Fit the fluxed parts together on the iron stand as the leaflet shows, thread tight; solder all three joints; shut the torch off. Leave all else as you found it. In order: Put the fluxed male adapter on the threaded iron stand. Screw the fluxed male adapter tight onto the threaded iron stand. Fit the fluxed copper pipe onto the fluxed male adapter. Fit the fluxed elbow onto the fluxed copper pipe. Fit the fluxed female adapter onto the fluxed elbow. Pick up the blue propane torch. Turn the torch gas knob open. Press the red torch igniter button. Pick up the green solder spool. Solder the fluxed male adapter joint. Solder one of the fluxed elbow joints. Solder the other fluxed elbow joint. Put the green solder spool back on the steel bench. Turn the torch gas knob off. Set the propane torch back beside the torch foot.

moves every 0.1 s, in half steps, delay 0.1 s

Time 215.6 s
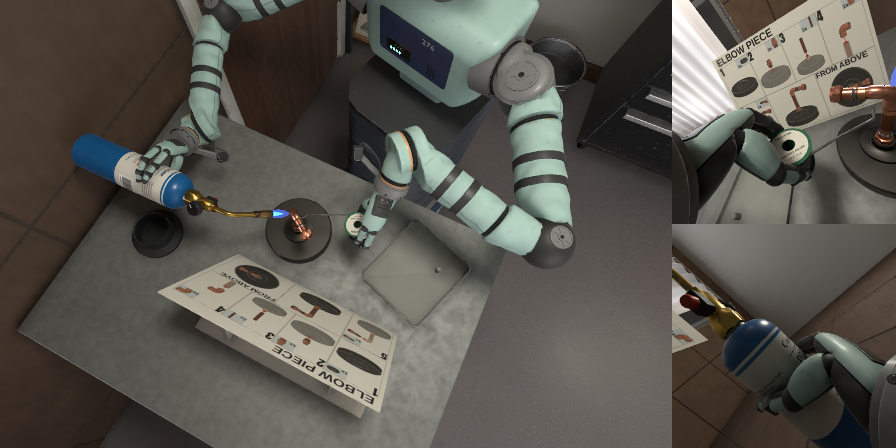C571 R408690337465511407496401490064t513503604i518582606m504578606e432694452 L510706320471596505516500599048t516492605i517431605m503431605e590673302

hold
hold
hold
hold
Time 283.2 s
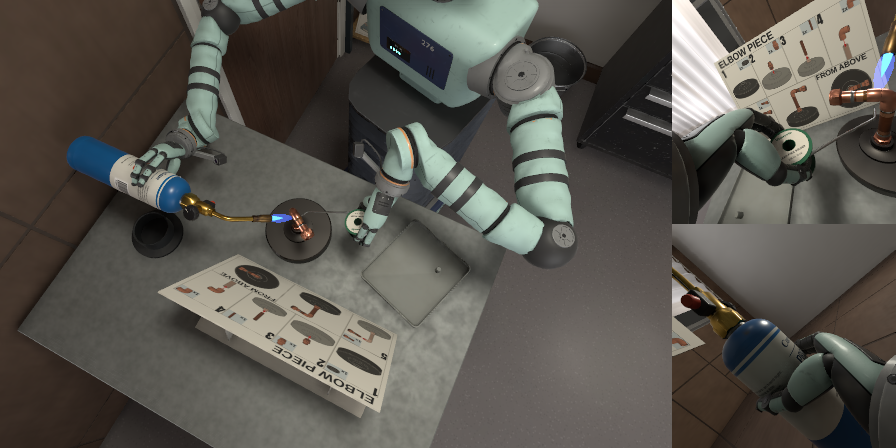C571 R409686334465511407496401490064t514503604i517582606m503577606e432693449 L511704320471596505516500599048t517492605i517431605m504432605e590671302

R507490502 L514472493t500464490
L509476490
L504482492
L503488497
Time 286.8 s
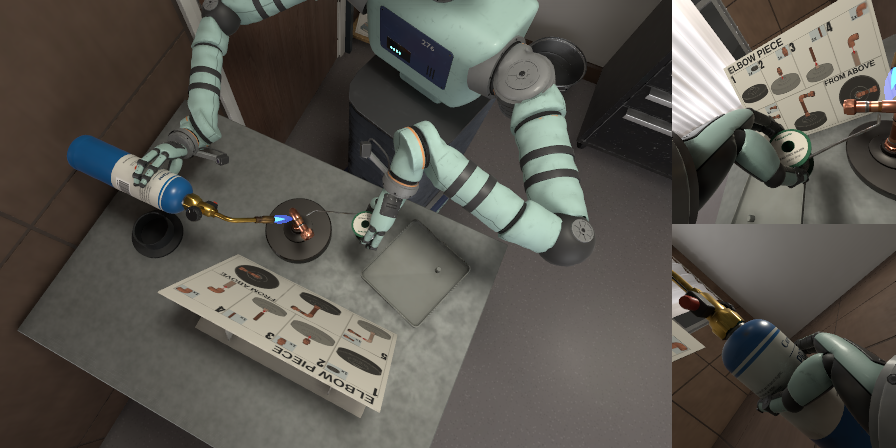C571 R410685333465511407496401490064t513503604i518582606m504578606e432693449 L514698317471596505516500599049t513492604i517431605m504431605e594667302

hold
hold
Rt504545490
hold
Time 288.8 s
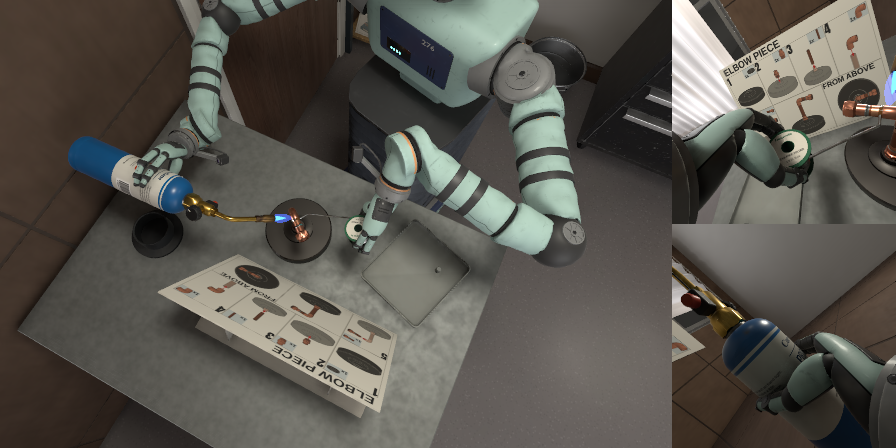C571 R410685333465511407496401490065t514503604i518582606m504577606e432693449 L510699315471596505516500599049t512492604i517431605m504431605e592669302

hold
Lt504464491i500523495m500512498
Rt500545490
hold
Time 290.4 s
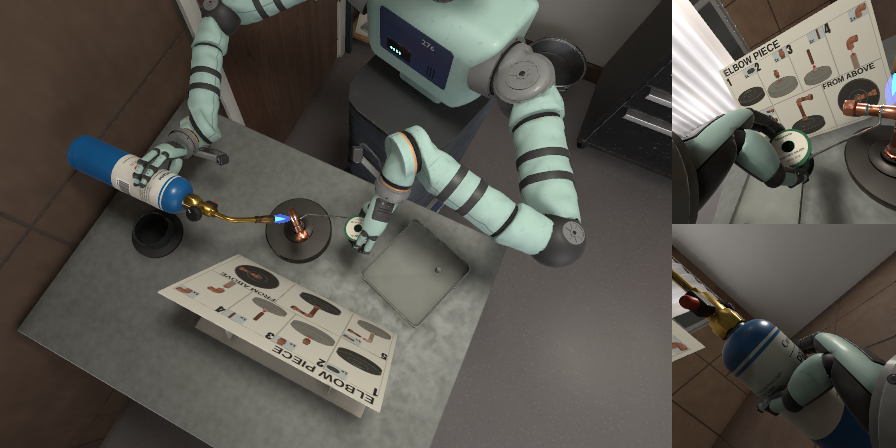C571 R410685333465511407496401490064t513503604i518582606m504578606e432693449 L510699315471596505516500599049t513492604i518431605m503431605e592669302

hold
hold
hold
hold
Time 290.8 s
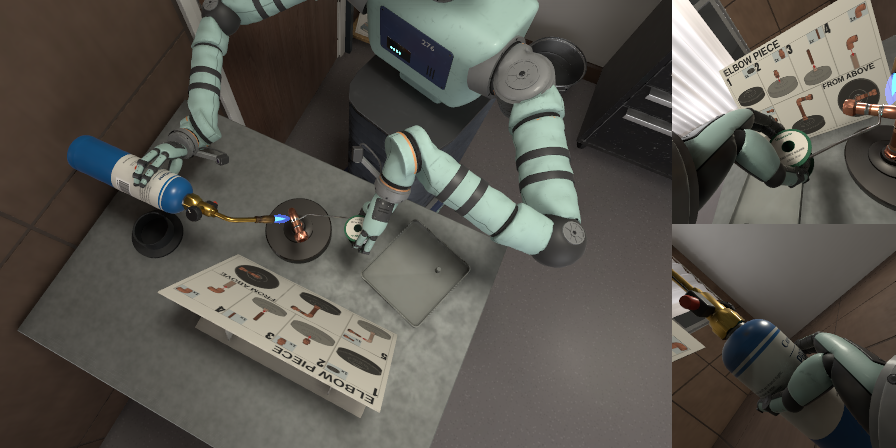C571 R410685333465511407496401490064t513503604i518582606m504578606e432693449 L510699315471596505516500599049t513492604i518431605m503431605e592669302

hold
Rt503545490
hold
hold
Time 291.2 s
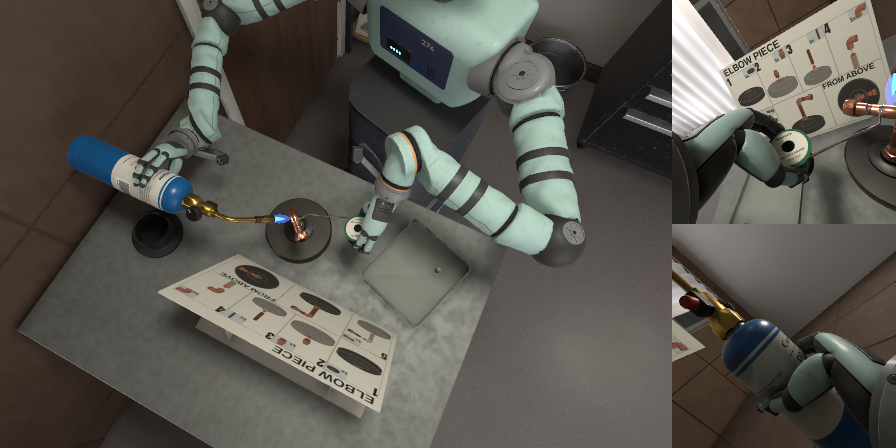C571 R410685333465511407496401490064t513503604i518582606m504578606e432693449 L510699315471596505516500599049t513492604i518431605m503431605e592669302

hold
hold
hold
hold
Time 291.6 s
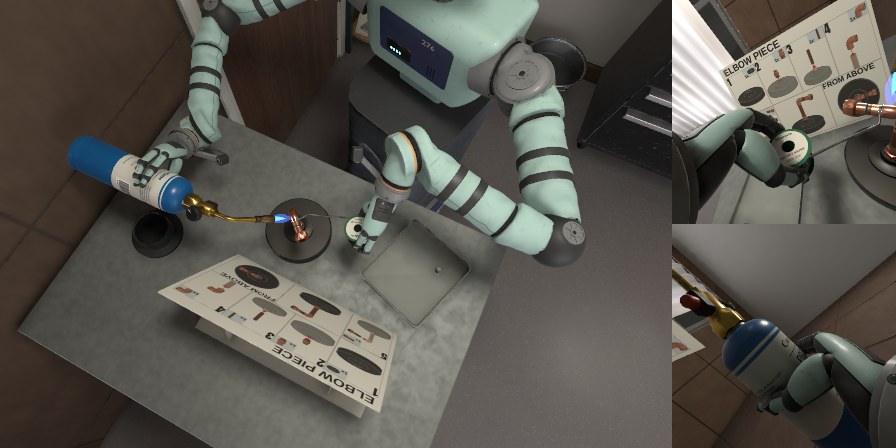C571 R410685333465511407496401490064t513503604i518582606m504578606e432693449 L510699315471596505516500599049t513492604i518431605m503431605e592669302

hold
hold
L514494508
R504488501 L522494513
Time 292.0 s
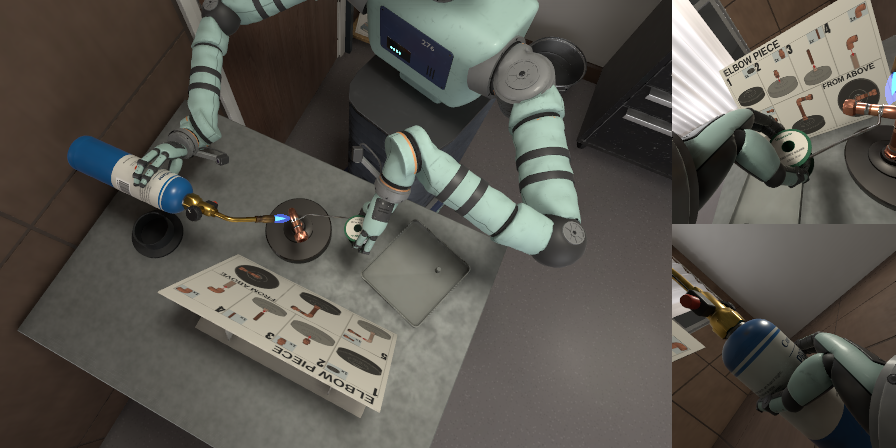C571 R410685333465511407496401490064t513503604i518582606m504578606e432693449 L510699315471596505516500599049t513492604i518431605m503431605e592669302

R503466497497502503500 L519496523500506500500e506510500
R503444490491504505500 L512500534501512502500e499518503
R501434485489506506500 L503506550501520504500
R502426482488506507500 L496512565501526504500
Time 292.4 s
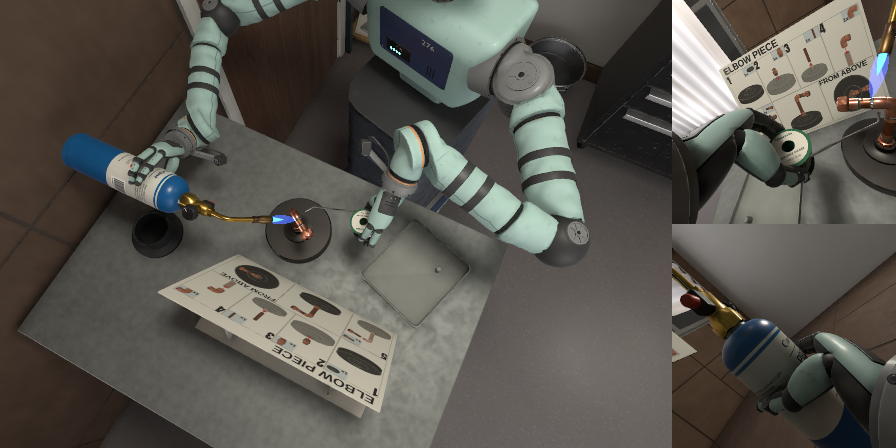C571 R409679331464507407498400493065t514503604i518582606m504577606e432692447 L513699320471595506520500598049t514492604i518431605m503431605e594670302

R503426484488506507500 L486518573502530506500
R501422485486506507500 L473522578503532508500
R500424483485506505500e504480458 L452524573503524508500
R500424483487506505500e506476457 L434524565504516505500
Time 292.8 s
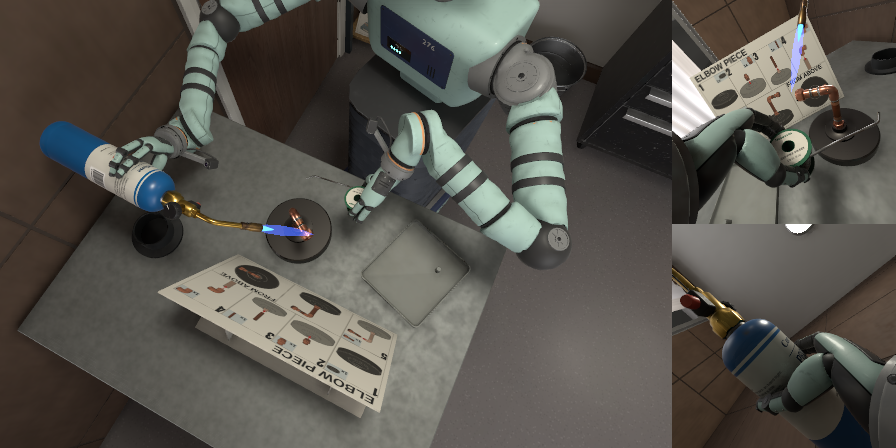C571 R409664327460495409503400504064t514503604i518582606m504577606e433689440 L509704335469594514542500591049t514492604i518431605m503431605e588677302

R500426483488508507500e508476459 L423524556504510505500
R503424484488506507500e511474455 L417524552503506508500
R504436488489506506500e512478462 L419524551503506508500
R504446492491504505500e510482469 L419522551503506508500
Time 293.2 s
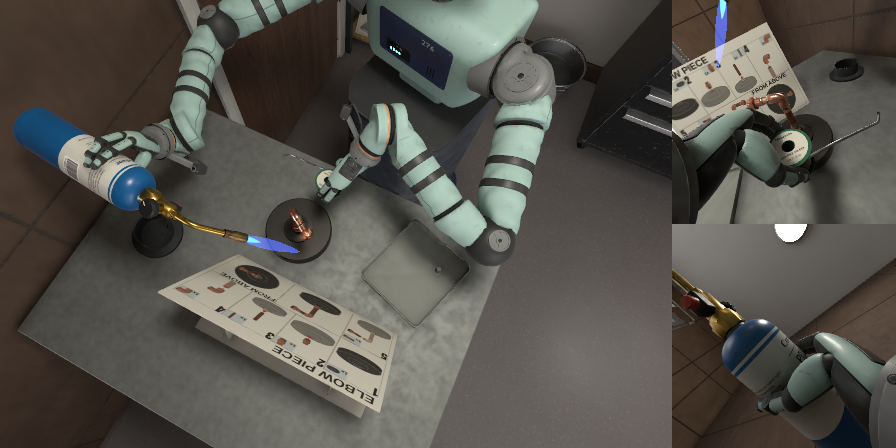C571 R407649322456484412507401514064t514503604i518582606m504577606e435684431 L492711348467593519549500587048t514492604i518431605m503431605e568687307

R506468498e505490479 L418524549503504508500
Re503494490 L417524545503504508500
R503492503 L416524539503502508500
L418524532503500508500
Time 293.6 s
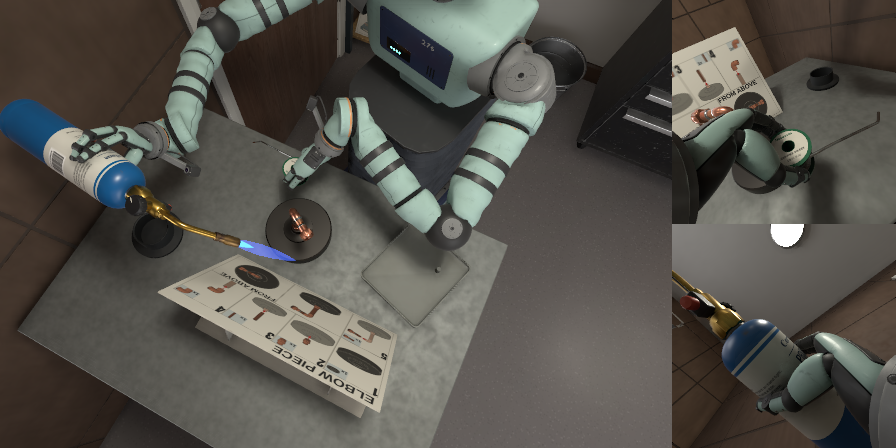C571 R407642321455480413510402518064t514503604i518582606m504577606e436682427 L473717358464591522553500585048t514492604i518431605m503431605e552694317

L423522522503498509500
L426522512503496509500
L428522507503494508500
L427520503503492508500t502464491m501512497
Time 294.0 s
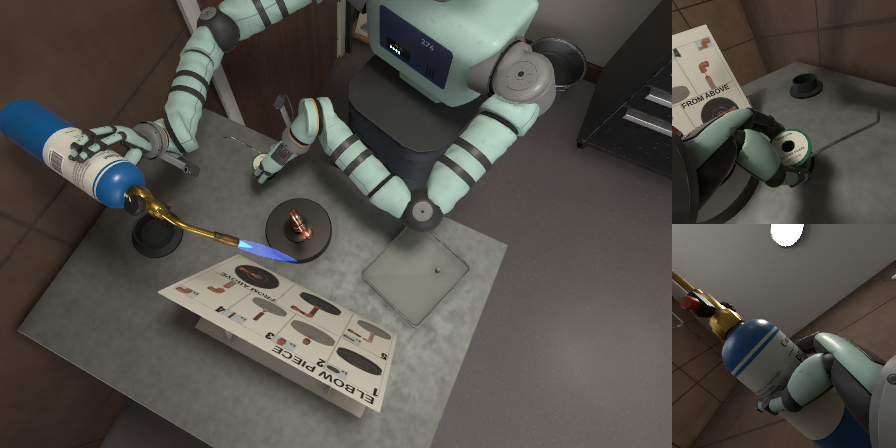C571 R407642321455480413509402518064t514503604i518582606m504577606e436682427 L454724364460589524552500585048t514492604i518431605m503431605e541698327

L425520500503492508500
L427520499503492508500
L434518499502492506500e458484547
L442516498500492506500e461482546
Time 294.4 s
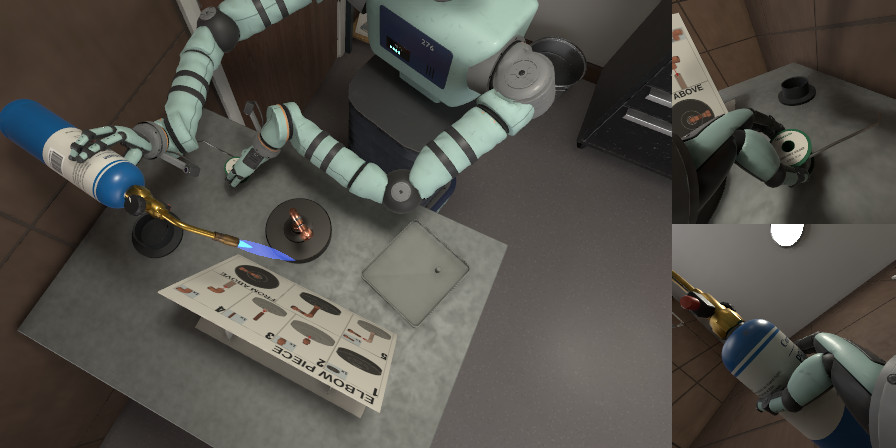C571 R407643321455480413509402518064t514503604i518582606m504577606e436682427 L436730365456586524547500588048t514492604i518431605m504431605e532697338

L461512497500494506500
Rt501545490 L480508499
L492510501
L498510501e491492512
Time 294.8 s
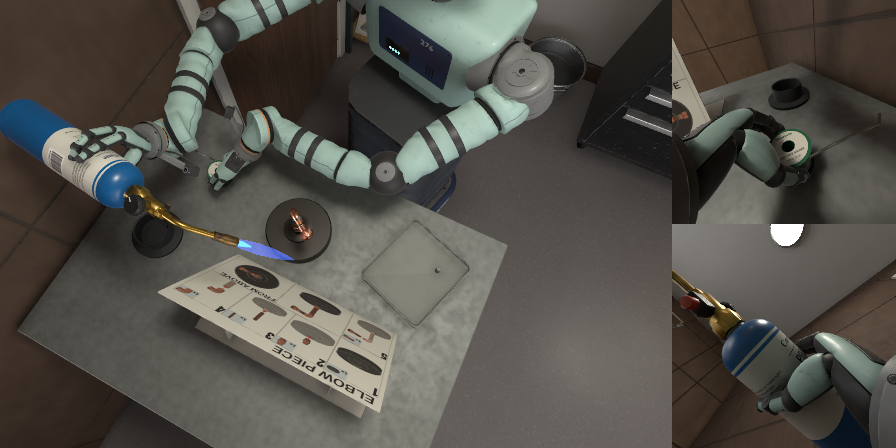C571 R407643321455480413509402518064t514503604i518582606m504577606e436682427 L426734365453585523544500590049t513492604i518431605m504431605e526695346

L498510501e491488510
L498510501e491490512
Le494494507
hold
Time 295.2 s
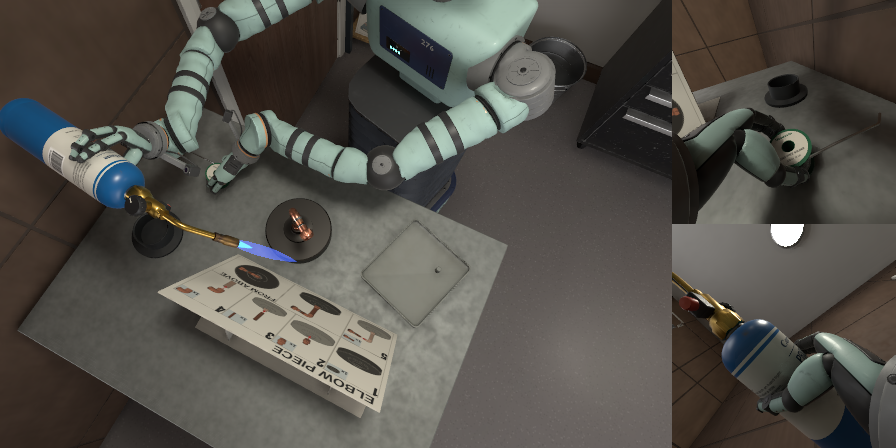C571 R407643321455480413509402518064t513503604i518582606m504577606e436682427 L424738365452585523544500590049t514492604i518431605m504431605e525693348

hold
R507490502
hold
hold
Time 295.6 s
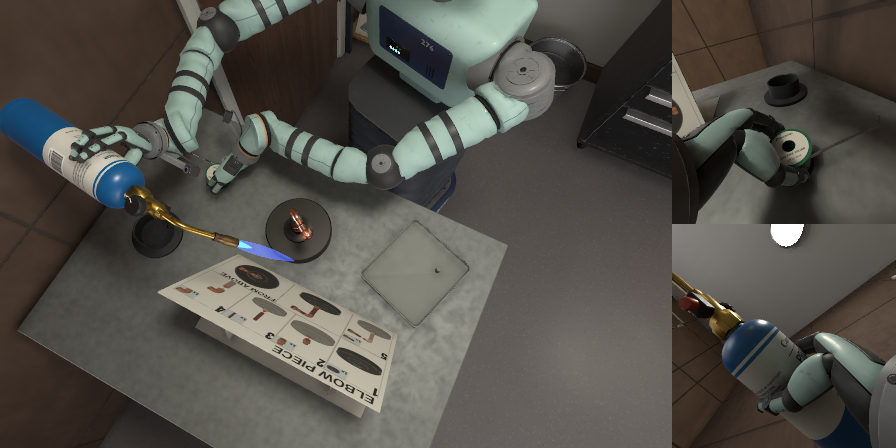C571 R407642321455480413509402518064t513503604i518582606m504577606e436682427 L424738365452585523544500590049t514492604i518431605m504431605e525693348

hold
hold
R509490501
hold
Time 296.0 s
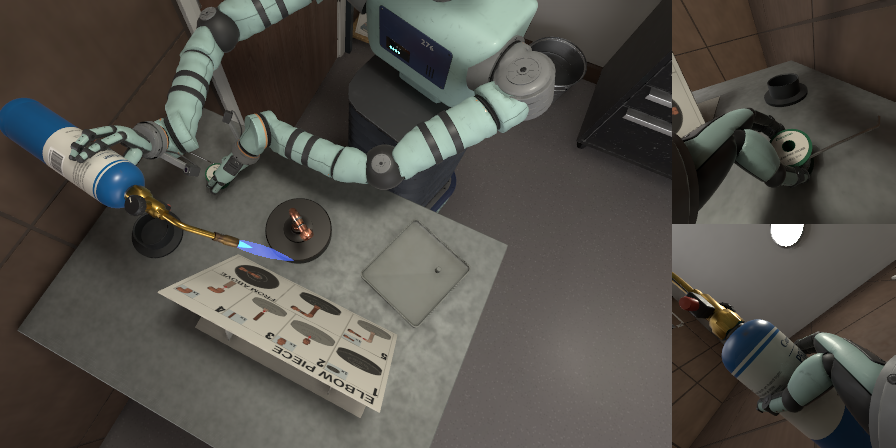C571 R407642321455480413509402518064t513503604i518582606m504577606e436682427 L424738365453585523544500590049t514492604i518431605m504431605e525693348

hold
hold
L505496502t501481498i499512499m501506499
Lt500499500i500501500m500501500e497492503
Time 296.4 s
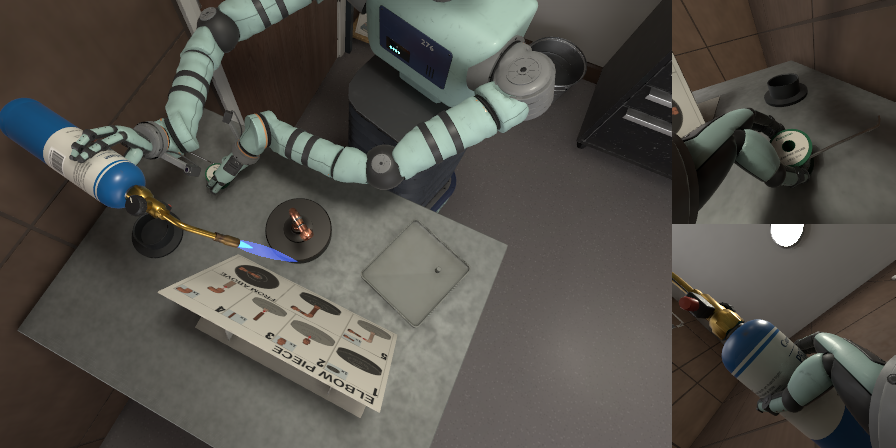C571 R407642321455480413509402518064t513503604i518582606m504577606e436682427 L424738365452585523544500590049t514492604i518431605m504431605e525693348

Lt500501500i500499500m500499500
Lt500501500i500498500m500498500
R507492502 Lt500501500i500498500m500498500
Lt500502500i500498500m500497500
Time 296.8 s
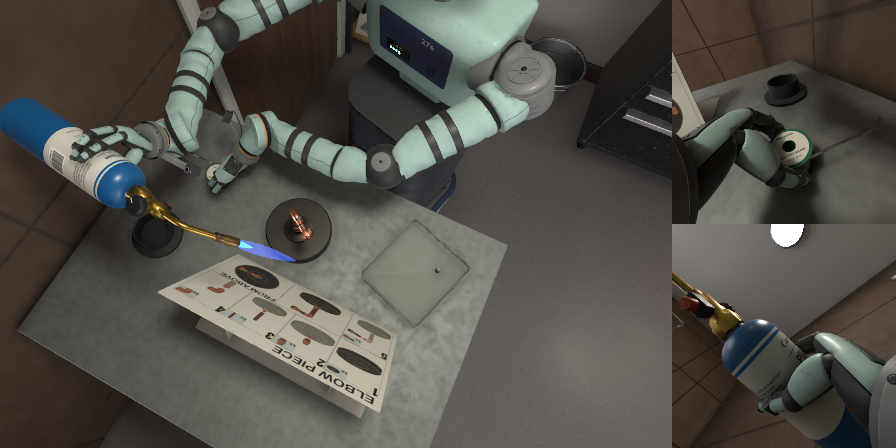C571 R408642321455480413509402518064t513503604i518582606m504577606e436682427 L424739365452585523544501590053t513495604i518429605m504430605e524692348

Lt500507500i500492500m500492500
Lt500510500i500487500m500488500
Lm500490500
Li499496500m500495500
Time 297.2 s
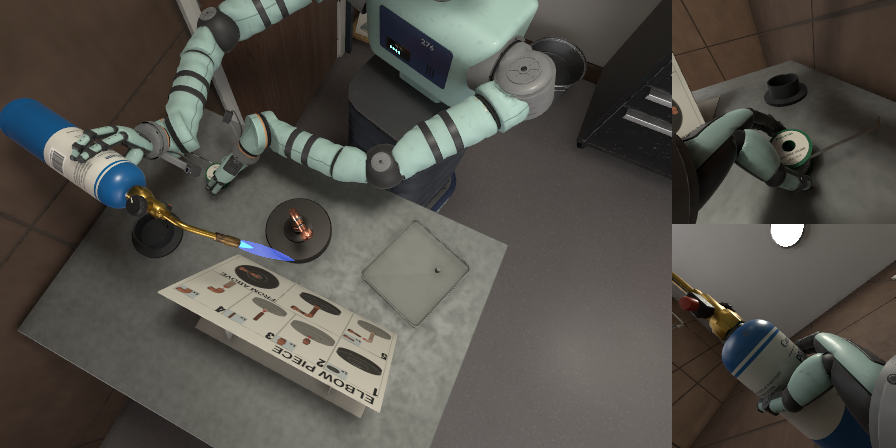C571 R408642321455480413509402518064t513503604i518582606m504577606e436682427 L424739365452585523544500590068t513502605i518420606m504421606e524692348

Lt499501500
Lt499499500
hold
Le494490502
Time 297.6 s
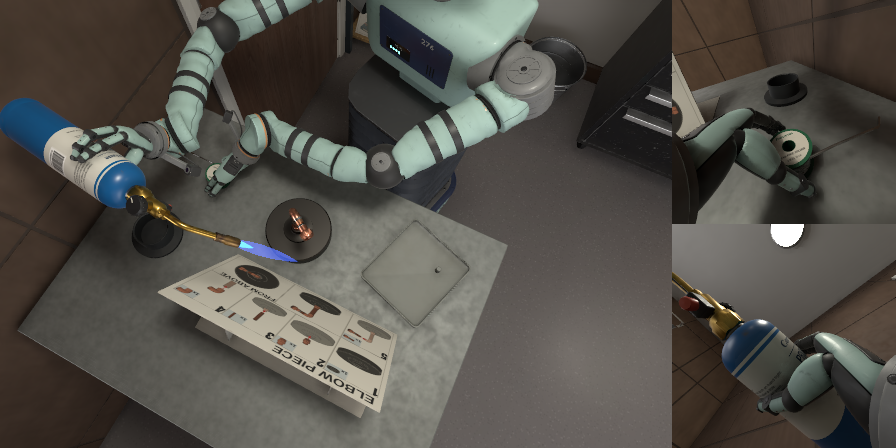C571 R408642321455480413509402518064t513503604i518582606m504577606e436682427 L424739365452585523544500590077t513506604i517416606m504417606e524692348

hold
Le494488500
Rt503545490
hold
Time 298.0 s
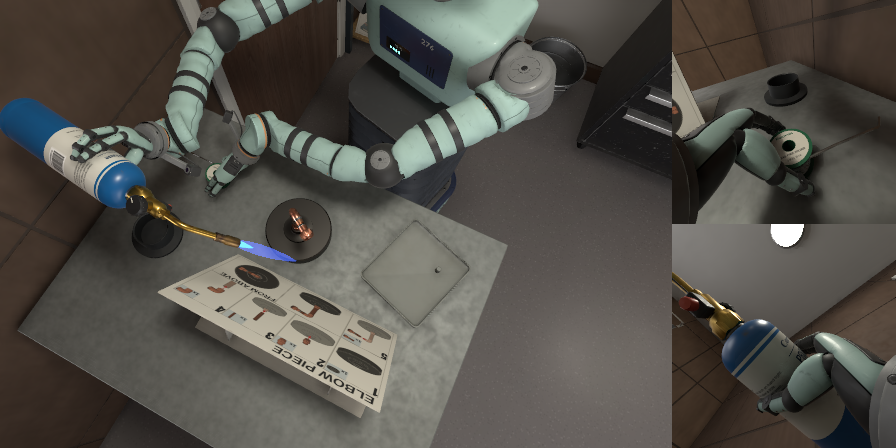C571 R408642321455480413509402518064t513503604i518582606m504577606e436682427 L424739365452585523544501590076t512505604i517416606m504417606e524690348

hold
hold
L512484498
L523464494
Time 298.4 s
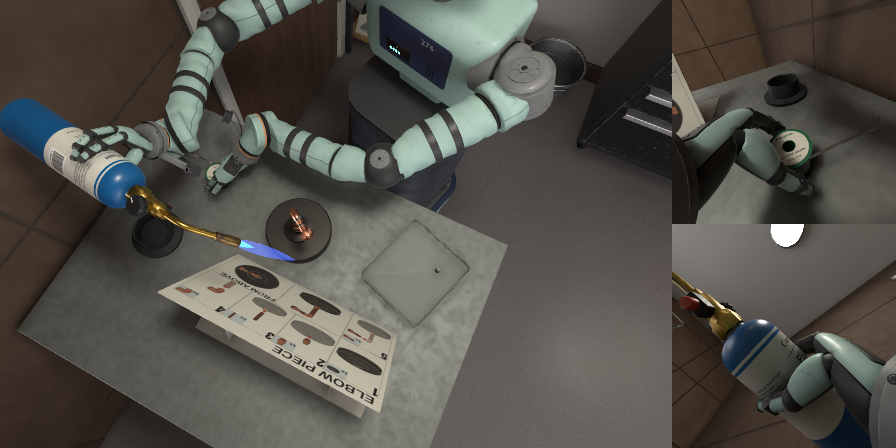C571 R408642321455480413509402518064t513503604i518582606m504577606e436682427 L424739365452585523544500590076t512505604i517416606m504417606e524690348

L534452490
L546448492499500498500e520478455
L564450496499500492500e525476451
L584454501500500487500e530480449
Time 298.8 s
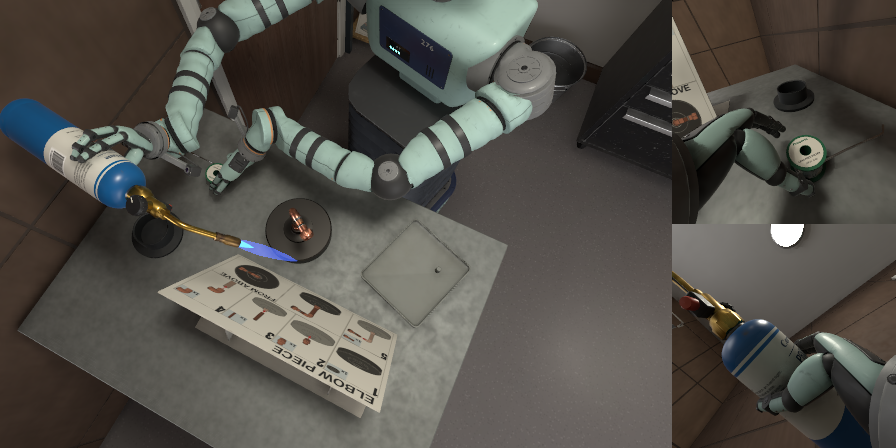C571 R408642321455480413509402518064t513503604i518582606m504577606e436682427 L430730363453585522544501590076t512505604i517416606m504417606e527686339

L596458505499500485500e533482450
L601460508496500484500e532478454
L600458506496500482500e530470459
L600454506498498482500e527460464
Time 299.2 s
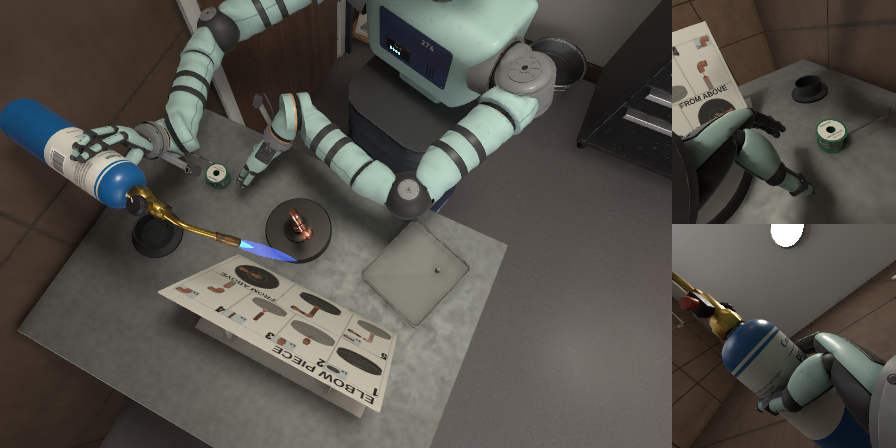C571 R408642321455480413509402518064t513503604i518582606m504577606e436682427 L450721363461589521543498590076t512505604i517416606m504417606e535682327

L594444502497498480500e524438468
L581430494496500476500e520410473
L567418486495500474500
L555408482497500474500
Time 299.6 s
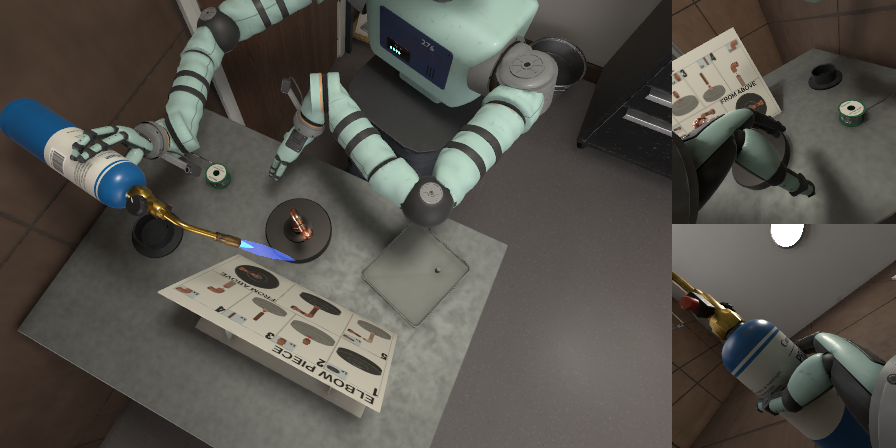C571 R408642321455480413510402518064t513503604i518582606m504577606e436682427 L470710363473595518542495590076t512505604i517416606m504417606e540668320

R512502509498502501500 L550404480497500474500
R525522521497506503500 L547402478495500474500
R535538532497508503500e501536521 L543400478495498474500e529416509
R539546537497508503500e503542525 L537398478497498474500e530414517
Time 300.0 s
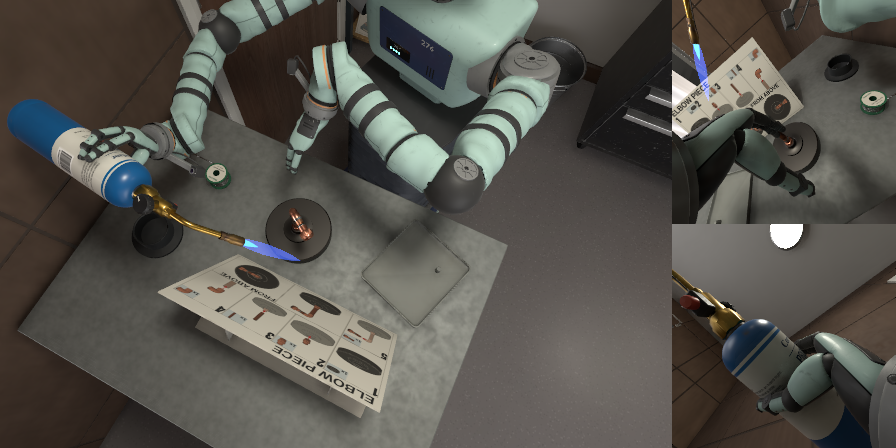C571 R410646323453478415511402519064t513503604i518582606m504577606e436685429 L481690357491598515541490591076t512505604i517416606m504417606e546645319

R541550536495508504500e508546521 L516400475497500475500e523416528
R543554535495508504500e511548519 L488402468497500480500e500438536
R542552534496508506500e513548519 L466408466496500482500e479462542
R540552534496508506500e515548518 L453416466496500484500e462476548
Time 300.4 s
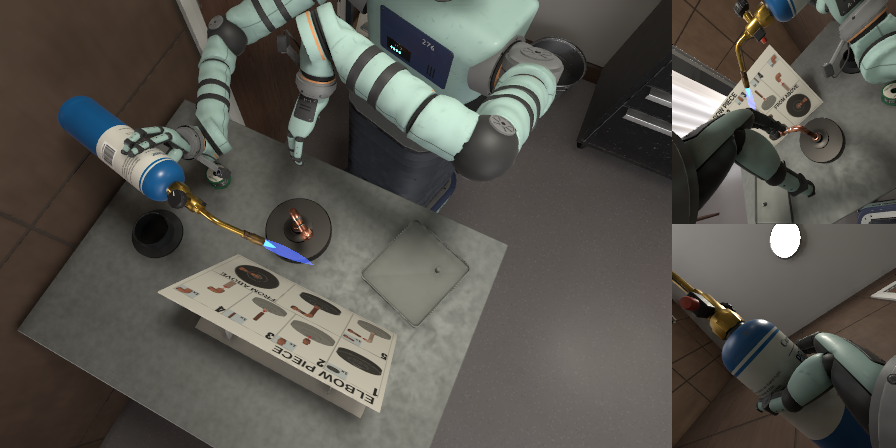C571 R418658331448474419514403522064t513503604i518582606m504577606e437696436 L484669351508599513538485591076t512505604i517416606m504417606e551628324

R541546536495508504500e516544520 L456430472498500488500
R542536540495508504500e515538522 L467446480497500492500
R544524539495506504500e513534523 L483464487497500497500
R542512538497506503500e512528521
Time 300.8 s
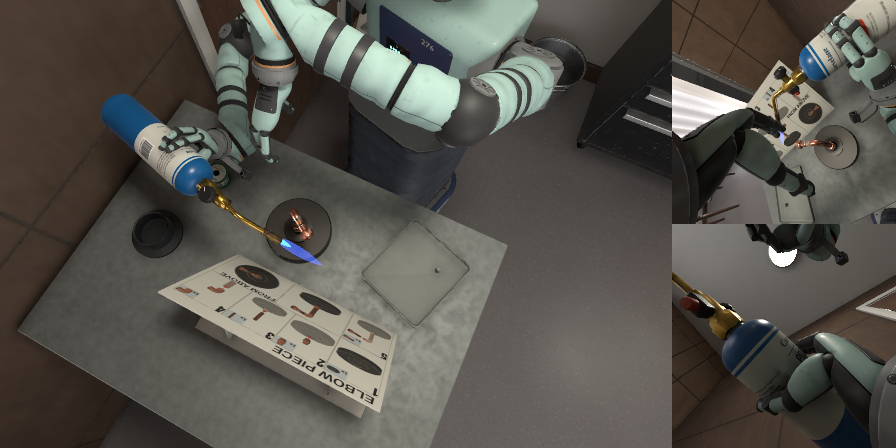C571 R426670339444470423518405524064t513503604i518582606m504577606e440707442 L474654344519597511536482591076t512505604i517416606m504417606e543623335

R541504536498506505500e510524522 L506494500498500501500
R541500536498504505500e509520520
R539498537497504503500e509520520
R537498538497506503500e511520519
